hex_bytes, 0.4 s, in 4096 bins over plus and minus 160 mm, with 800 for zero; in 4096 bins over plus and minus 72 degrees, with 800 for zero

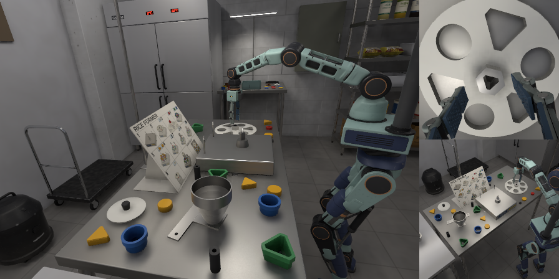R 138 418 1337, 0 100 0, 54 0 84, 69. Base. Camera 502, -2 38 92, 100 6 0

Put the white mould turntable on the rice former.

7F48169998008007F97FD800800800
